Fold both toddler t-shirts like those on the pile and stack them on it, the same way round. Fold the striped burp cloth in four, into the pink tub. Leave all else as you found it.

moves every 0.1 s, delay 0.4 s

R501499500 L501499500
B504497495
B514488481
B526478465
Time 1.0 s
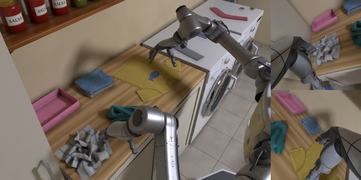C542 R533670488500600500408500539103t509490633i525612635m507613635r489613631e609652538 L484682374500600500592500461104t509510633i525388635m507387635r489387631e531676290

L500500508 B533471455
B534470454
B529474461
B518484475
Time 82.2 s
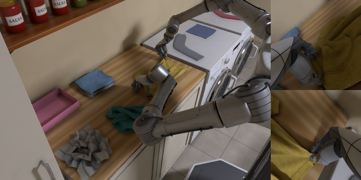C542 R547724579530594483419534548000t517542635i526554636m508555637r489551631e625620566 L509726496499600500574501433059t512487633i525411635m506411635r488411631e513680390

Rt506542478 L498485498500504500500
Rt506542478 L498485499500504500500
Rt506542478 L498485500500504500500i500501500
Rt506542478 L497486500501505500500
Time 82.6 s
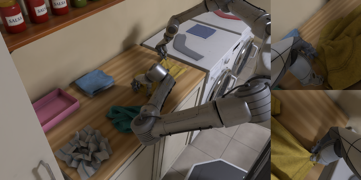C542 R547724579530594483419534548000t517542635i526554636m508555637r489551631e625620566 L508723495500600500570500429060t512487633i525411635m506410635r488411631e511678389

Rt506542478 L497487500501507500500
Rt506542478 L496488502501508501500
Rt506542478 L495488503501508501500t500499501m500501500r500501500
Rt506542478 L493488504501508500500
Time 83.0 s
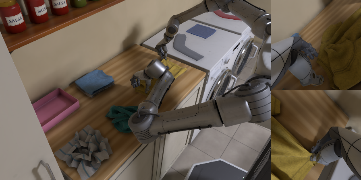C542 R547724579530594483419534548000t517542635i526554636m508555637r489551631e625620566 L507717495499600500566500424059t512487633i524412635m506411635r488411631e508673388

Rt506542478 L492488505501509500500i500501500
Rt506542478 L491487506501509500500
Rt506542478 L491487507501508500500m500501500r500501500
Rt506542478 L489487508501508501500t500497500i500502500
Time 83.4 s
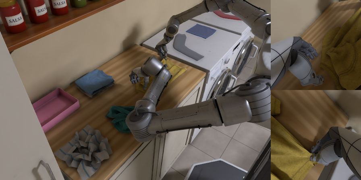C542 R547724579530594483419534548000t517542635i526554636m508555637r489551631e625620566 L505712497498600501556502417059t512487634i524412635m506412635r488411631e506669387

Rt506542478 L488487508502508501500t500499500i501500500
Rt506542478 L487487509502508500500e495484506
Rt506542478 L487487510501508500500i500501500m500501500r500501500
Rt506542478 L486487510501508501500i500501500
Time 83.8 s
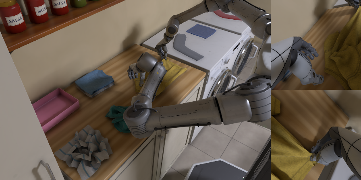C542 R547724579530594483419534548000t517542635i526554636m508555637r489551631e625620566 L501707500499600502545503411057t513486634i524413635m506412635r488412631e504664387

Rt506542478 L486488510501508501500
Rt506542478 L490491507501505500500
Rt506542478 L497496502501502500500
Rt506542478
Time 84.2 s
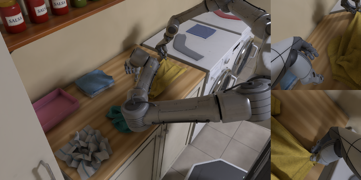C542 R547724579530594483419534548000t517542635i526554636m508555637r489551631e625620566 L495702505498600504534504406055t513485634i525414635m506413635r488413631e502657389

Rt506542478
Rt506542478 L501499499
Rt506542478 L505504508500502500500
Rt506542478 L509509520500506500500
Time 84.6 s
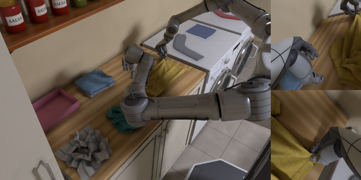C542 R547724579530594483419534548000t517542635i526554636m508555637r489551631e625620566 L492699508498600505527505404055t513485634i525414635m506414635r488413631e501653392

Rt506542478 L511511526500508500500
Rt506542478 L512511527500508500500
Rt506542478 L512510525500507500500
Rt506542478 L511509523500507500500
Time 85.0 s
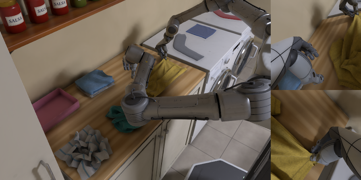C542 R547724579530594483419534548000t517542635i526554636m508555637r489551631e625620566 L493701510498600505525505403055t513485634i525414635m506414635r488413631e501654393

Rt506542478 L510510522500508501500
Rt506542478 L510510521500508501500
Rt506542478 L509509519500508500500
Rt506542478 L509509517500508500500
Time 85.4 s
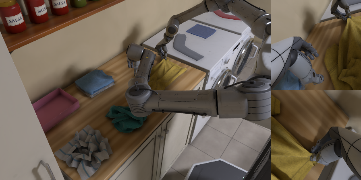C542 R547724580530594483419534548000t517542635i526554636m508555637r489551631e625620566 L498706522499600504514504401055t513485634i525414635m506414635r488413631e505655405

Rt506542478 L508510516500507500500
Rt506542478 L507509514500507500500e513498523
Rt506542478 L506508511500508500500e512496521
Rt506542478 L505508509500508501500
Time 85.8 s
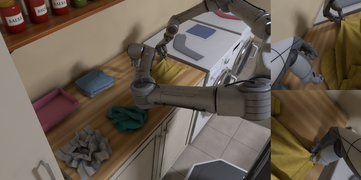C542 R547724580530594483419534548000t517542635i526554636m508555637r489551631e625620566 L501711532500600503501503400055t513485634i525414635m506414635r488413631e509655416

Rt506542478 L504508506500507501500
Rt506542478 L503507504500507500500
Rt506542478 L503507502500505500500
Rt506542478 L502508501
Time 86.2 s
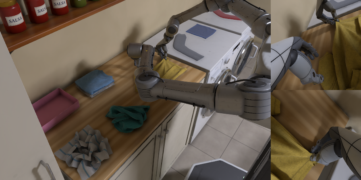C542 R547724579530594483419534548000t517542635i526554636m508555637r489551631e625620566 L504715538500600503490503401055t513485634i525414635m506414635r488413631e514654424

Rt506542478 L502508500
Rt506542478 L502507499
Rt506542478 L502507499
Rt506542478 L502507500
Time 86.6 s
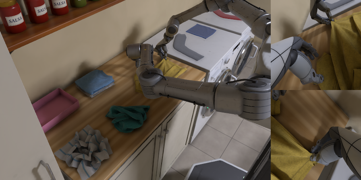C542 R547724579530594483419534548000t517542635i526554636m508555637r489551631e625620566 L505719541500600502481502402055t513485634i525414635m506414635r488413631e517655430

Rt506542478 L502506500
Rt506542478 L501506499
Rt506542478 L501506498
Rt506542478 L501505498
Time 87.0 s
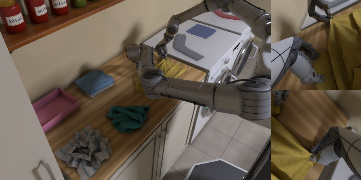C542 R547724579530594483419534548000t517542635i526554636m508555637r489551631e625620566 L505723541500600502481502402055t513485634i525414635m506414635r488413631e519657431

Rt506542478 L501503498
Rt506542478
Rt506542478
Rt506542478 Lt500499499
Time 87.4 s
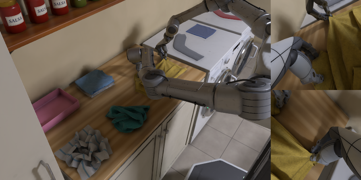C542 R547724579530594483419534548000t517542635i526554636m508555637r489551631e625620566 L505726542500600503481502402055t513485634i525414635m506414635r488413631e521659432

Rt506542478 Li500501500m500501500r500501500
Rt506542478 Lt500498500r500504500
Rt506542478 L501502497502500499500t501488499i499507499m500504499r500506500
Rt506542478 Lt502474496i499514498m500507498
Rt506542478 Lt504461490i498520496m500511498r500504500
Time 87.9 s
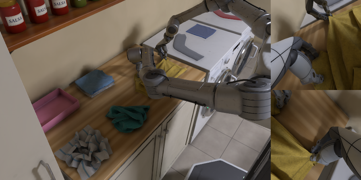C542 R547724579530594483419534548000t517542635i526554636m508555637r489551631e625620566 L505726542499600502481502402055t513485634i525414635m506414635r488413631e521659433

Rt506542478 Lt503467490i499518496m500512498r500505500
Rt506542478 L501500499502500500500t500484495i499512498m500510499r500508500
Rt506542478 Lt498498501i500506500r500509500
Rt506542478 Lt498502502i500504500m500503501r500508500
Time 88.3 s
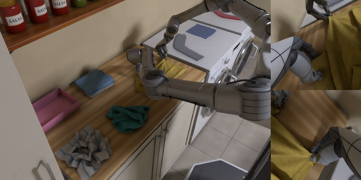C542 R547724579530594483419534548000t517542635i526554636m508555637r489551631e625620566 L505726542500600503481503402031t516469632i524425634m506420634r489419631e521659432

Rt506542478 L501499497t498504502i500501500m500501501r500504500
Rt506542478 L501500498501500500500t497510503i501498501m500499501r500499500
Rt506542478 L501500498t497514504i501494502m500497501r500497500
Rt506542478 Lt498511504m500498501r500499500
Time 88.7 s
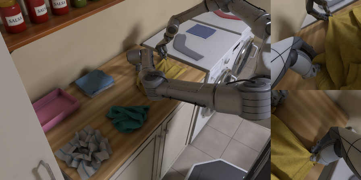C542 R547724579530594483419534548000t517542635i526554636m508555637r489551631e625620566 L505727542500600505481505402005t518454629i524434633m506430633r489428631e521660432

Rt506542478 L501500497t498507503i500497501r500503500
Rt506542478 L500501497501500500500t499499501i500503500m500502500r500505500
Rt506542478 L500502497t500489497i499510498m500505499
Rt506542478 Lt502478491i498515495m500508497r500503500
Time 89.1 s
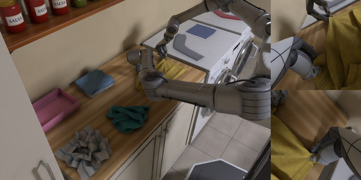C542 R547724579530594483419534548000t517542635i526554636m508555637r489551631e625620566 L506726542500600506481506402015t517461632i525431635m506429635r489428631e521660431

Rt506542478 L501502498501500499500t503472487i498517493m500510496r500503500
Rt506542478 L501500498t502478490i499514495m500508498
Rt506542478 Lt501480491i499513496m500506499
Rt506542478 Lt501482492r500502500
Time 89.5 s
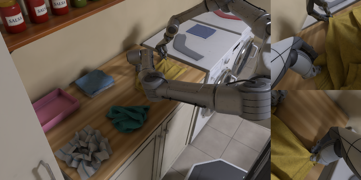C542 R547724579530594483419534548000t517542635i526554636m508555637r489551631e625620566 L505726542500600506481506402007t518457631i524435634m506432634r489433631e520660431

Rt506542478 Lt502475488i497518493m500508497r500503500
Rt506542478 Lt503473486i497519492m500509496
Rt506542478 Lt503472485r500502500
Rt506542478 Lt503472485i498520492m499509496
Rt506542478 Lt503472485r500501500
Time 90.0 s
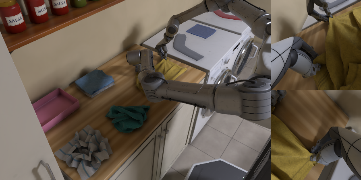C542 R547724579530594483419534548000t517542635i526554636m508555637r489551631e625620566 L506727542501600507481507402002t518454631i525436634m506435634r489437631e520661430

Rt506542478 Lt503472486r500501500
Rt506542478 Lt503472485m500510496
Rt506542478 Lt503472485r500501500
Rt506542478 Lt503472485i496521492m500511496
Rt506542478 Lt503471485r500501500
Rt506542478 Lt503471485
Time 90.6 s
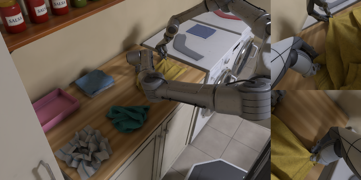C542 R547724579530594483419534548000t517542635i526554636m508555637r489551631e625620566 L506726542501600507481507402001t518453631i526436635m506436634r489440631e520661430

Rt506542478 Lt503470484i494521491m499512495r500502500
Rt506542478 Lt503470484
Rt506542478 L500500497t503470484
Rt506542478 L499497498501498500500t503470484i499523490
R499499499501500501500t506542478 L498494498501497500500t503470484
R499498498t506542478 L498492498502497500500t503470484
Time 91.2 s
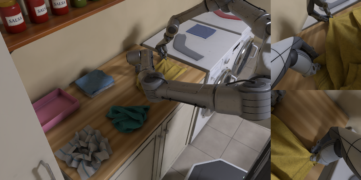C542 R547724579530594483419534548000t517542635i526554636m508555637r489551631e625620566 L506726542501600507481507402001t518454632i524436635m506437635r489442631e520661430

R499497498501500501500t506542478 L498491498502497500500t503470484i492520491m500512495r500501500
Rt506542478 L497492498502497500500t503470484
R499498499501500501500t506542478 L496493499502496500500t503470484
Rt506542478 L495495499501494500500t503470484i492521491r500501500
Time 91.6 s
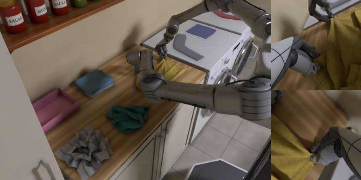C542 R547724580529594483419534548000t517542635i526554636m508555637r489551631e625620566 L505725542501600508484508402000t518453632i531439635m506437635r489442631e519661429

R499499498500500501500t506542478 L495495499501493500500t504470484
R499498498501500502500t506542478 L495495499502492501500t504470483i493522490e499499498
Rt506542478 L494495499503491501500t504469483i494523489m500512494
R499498499t506542478 L494495499502492500500t504469483
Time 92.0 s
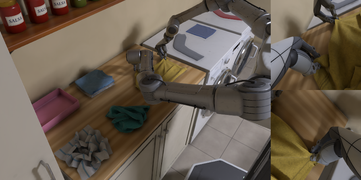C542 R546724580528595484419532549000t517542635i526554636m508555637r489551631e625620566 L503723542501599511490511401000t518452632i529438635m506438635r489443631e518661427

R499498498500500501500t506542478 L492495499502492500500t504469483i493523490
R499498498t506542478 L491496499502492500500t504469483
R499499499501500501500t506542478 L491496499502492501500t504469483r500501500
Rt506542478 L490496499502492501500t504469483i489520491m498513494
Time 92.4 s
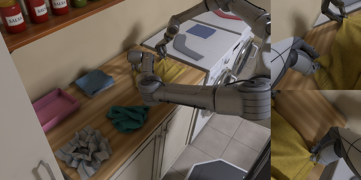C542 R546723580526595485418530549000t517542635i526554636m508555637r489551631e625619566 L500721543499599514502514401000t518452632i527437636m507438635r489444631e517661425

R499498498501500501500t506542478 L489496499502492500500t504469483i489519491
Rt506542478 L488497499502492500500t504469483
R500498498501500501500t506542478 L488497499502492501500t504469483m500513494
R499498499t506542478 L487497499502492501500t504469483
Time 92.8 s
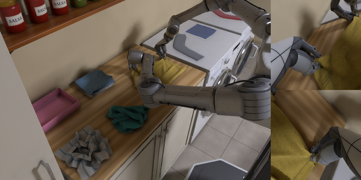C542 R545723580525596485418529549000t517542635i526554636m508555637r489551631e625619566 L496719543497599516513516402000t518452632i533441635m507437636r489444631e517662424

R499498499501500501500t506542478 L486498500502492500500t504469483
Rt506542478 L485499500502491500500t504469483r500501500
R500499498t506542478 L488499499502493501500t504469483m500514494
Rt506542478 L494498498t504469482
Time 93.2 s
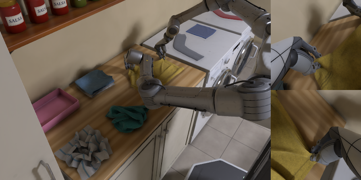C542 R544723580524596486417527549000t517542635i526554636m508555637r489551631e625619566 L490718544494598518525518405000t518451632i533441635m506438636r489445631e518664424

Rt506542478 Lt504469482
Rt506542478 Lt504469482
Rt506542478 L500499498t504469482
Rt506542478 Lt504469482i488520491
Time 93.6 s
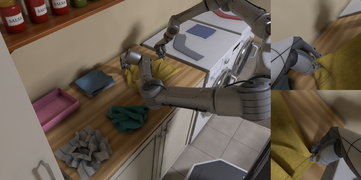C542 R544723580523596487417527549000t517542635i526554636m508555637r489551631e625619566 L484718544492598519535521409000t518451632i533440635m506438636r489446631e519666425

Rt506542478 Lt504469482
Rt506542478e507516503 L501498498500499500500t504469482
Rt506542478e513525505 Lt504468482
Rt506542478e511527505 L501499498t504468482
Rt506542478e511526503 Lt504468482
Rt506542478e510527502 Lt504468482r500501500e502498504
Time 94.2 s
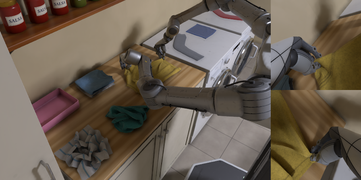C542 R544723580523596487417527549000t517542635i526554636m508555637r489551631e625619566 L484718544492598519535521409000t518451632i533441635m507438636r489446631e519666425

R500498498t506542478e513533501 Lt504468482
Rt506542478e510532500 Lt504468482
Rt506542478e507530498 Lt504468482m499515493
Rt506542478e506531497 Lt504468482
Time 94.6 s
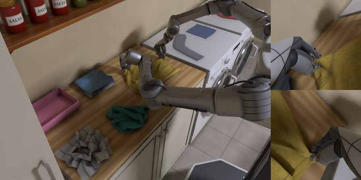C542 R544723580523596487417527549000t517542635i526554636m508555637r489551631e630627568 L484718544492598519536521409000t518451632i533440635m507438636r489446631e519666425

Rt506542478e505530496 Lt504468482
Rt506542478e502530495 Lt504468482
Rt506542478e503531493 Lt504468482
Rt506542478e500531492 Lt504468482
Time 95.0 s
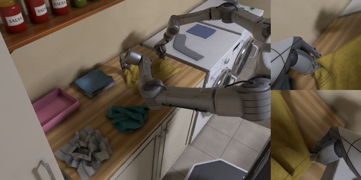C542 R544723580523596487417527549000t517542635i526554636m508555637r489551631e636640568 L484718544492598519535521409000t518451632i533440635m507438636r489447631e520666425

R499498501501501502500t506542478 L502496497501500500500t504468482
R495496503502501503500t506542478 L502493496503500501500t504468482
R493495504503501504500t506542478 L503491494504499501500t504468482
R493495503503501504500t506542478 L504491493503499501500t504468482
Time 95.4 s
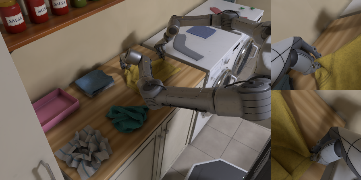C542 R543723580523596487417527549000t517542635i526554636m508555637r489551631e639652567 L484718544492598519535521409000t518451632i533440635m506438636r489447631e519666425

R494495503503501504500t506542478 L505491494503499501500t504468482
R496495502503501504500t506542478 L505491494503499501500t504468482
R498495501503501504500t506542478 L506493493503499501500t504468482
R499495500503501504500t506542478 L506494492504499501500t504468482e499507491
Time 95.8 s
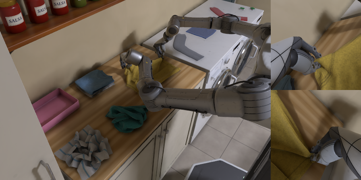C542 R541722581519597488417522551000t517542635i526554636m508555637r489551631e639656566 L485716543490597522536524410000t518451632i533440635m506438636r489447631e518668422

R500495498503501504500t506542478 L507494491504499502500t504468482e499507491
R501495496504501505500t506542478 L507495490504498502500t504468482
R503494495505500505500t506542478 L508495490504498501500t504468482
R505494495505500505500t506542478 L510496489504499501500t504468482
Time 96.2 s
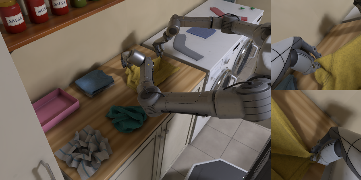C542 R539721583513599492417515553000t517542635i526554636m508555637r489551631e640656566 L487713541488596526537529412000t518451632i533440635m506438636r489447631e517671418

R505495493504501504500t506542478 L511495488504499502500t504468482
R506495492504501504500t506542478 L511496487504499502500t504468482
R507494492505500505500t506542478 L511497486504499502500t504468482i488521491
R507495492505500505500t506542478 L512497487504499501500t504468482
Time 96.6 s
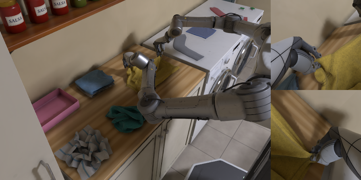C542 R539719582506600497416507554000t517542635i526554636m508555637r489551631e644655567 L490711538485594531538535414000t518451632i533440635m506438636r489447631e517676412

R507496492504501504500t506542478 L512498488504499501500t504468482i489522490
R506497492504501504500t506542478 L511499488503498502500t504468482i491525489
R506499493505500504500t506542478 L510500488503498502500t504468482i492526488e506512491
R506500493505500504500t506542478 L510500489504498502500t504468482e507513491
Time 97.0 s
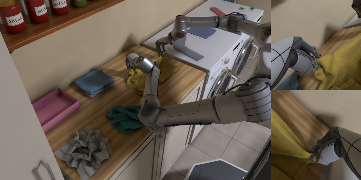C542 R541717580499600504417497555000t517542635i526554636m508555637r489551631e650654567 L494709533482591537538541417000t519451632i532440636m506438637r489447631e519682406

R507501492504500504500t506542478 L510503489504498502500t504468482e509515491
R507501492504500504500t506542478 L510505489504498502500t504468482
R507502492504500504500t506542478 L510505490504498502500t504468482
R507503492504501504500t506542478e508515495 L510506490504497502500t504468482
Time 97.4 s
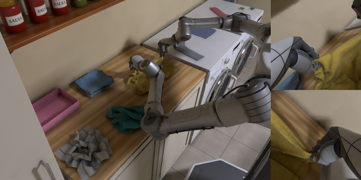C542 R543716578493599511418488555000t517542635i526554636m508555637r489551631e655655568 L499709529479589541539546420000t519450632i526436637m506439636r489447631e521688400

R506504493504501504500t506542478 L510507490504497502500t504468482
R506504492504500504500t506542478 L509508490504498502500t504468482
R506504492504500504500t506542478 L508509490504498502500t504468482
R506504493505500504500t506541478 L509509490504498502500t504468482
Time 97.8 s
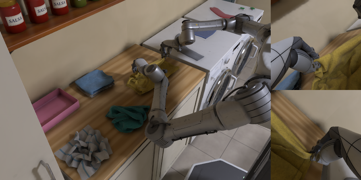C542 R546717575487598517419480554000t517542635i526554636m508555637r489551631e659656567 L503711525475586545540552424000t519450632i526436637m506438636r489447631e526695396

R506504493504500503500t506541478 L509509490503498501500t504468482
R505504493503500503500t506541478 L508509491502499501500t504468482
R494503484502498504500t506542478e506545480 L507509492502500501500t504468482
R495502487502498504500t506541478e512591450 L506510492502500501500t504468482
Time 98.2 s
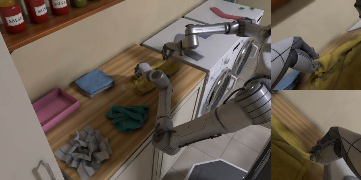C542 R548719573481596522420472553000t517542635i526554636m508555637r489551631e664661565 L507714522470582549541557429000t519450632i526436637m506438636r489447631e533703392

R510505502502502502500t506541478e517588442 L504507493502500501500t504468482
R515505508t506541478e511546464 L503502496t504468482
R506502503t506541478 Lt504468482
Rt506541478 Lt504468482
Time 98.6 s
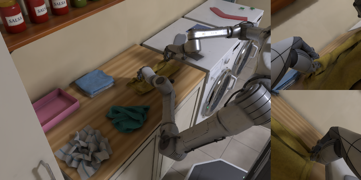C542 R548721569475593526421465551000t517542635i526554636m508555637r489551631e667670561 L510718518468580551541560432000t519450633i526436637m506438636r489447631e540709388

Rt506541478 Lt504469482
Rt506541478 Lt504469482
Rt506541478 Lt504468482
Rt506541478 Lt504468482
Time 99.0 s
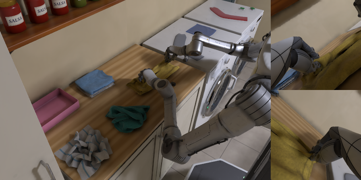C542 R551722570474593528423463551000t517542635i526554636m508555637r489551631e672693546 L511720517467579553540562433000t519450633i526436637m506438636r489447631e542711387

Rt506541478 L500499498t504468482
Rt506541478 Lt504469482
Rt506541478 Lt504469482
Rt506541478 Lt504468482
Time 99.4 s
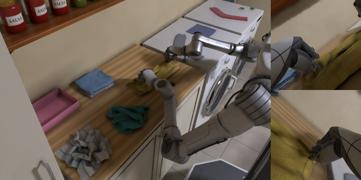C542 R551723570474592528423463552000t517542635i526554636m508555637r489551631e672693546 L511720517468579552541562433000t519450633i526436637m506438636r489447631e542711387

Rt506541478 Lt504469482
R501498499499500499500t504532485i494484492m498490494r500503500 L500498499499500499500t502478489i496522491m500511495r500498500
Rt502517495i497493497m498495497 L500497499498500498500t500494497i497512495m500506497r500496500
R500498499498500499500t500502499i498504500m499503498r500507500 L500496499497500498500t498510501i498502498m500499498r500492500
R500498499498500499500t500503499i496502500m500500498r500502500 L501496498497500498500t498508502i497504499m500503499r500495500
R501497498498500498500t500499499i497503499m500503498r500504500 L502497498497500498500t498510502i498501499m500499500r500494500
R502497498t500500499i498500499m500501499r500502500 L502498498496500498500t499507501i499500499m500498500
